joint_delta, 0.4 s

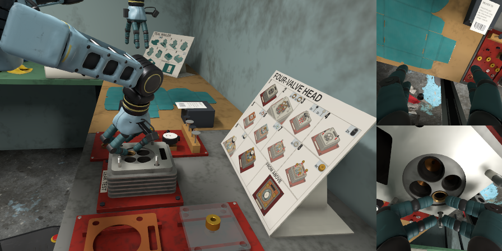R joints 43 93 -66 120 -79 65 5, 330 -330 878, -8 32 -94, -96 -26 0, 17, tips 19 -17 109, 19 17 109, -19 11 107, -19 -12 107. L joints 104 32 -90 83 -79 99 -37, 518 134 1090, 0 0 -100, 0 -100 0, 112, tips 19 66 131, 19 -66 131, -19 -66 131, -19 66 131. Torso joints 714. Base. Camera 155 -934 1213, 47 80 -38, 87 -48 7

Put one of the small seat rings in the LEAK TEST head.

R501504501503503501499506t500498500i500504501m500503500r500497500 B500500500
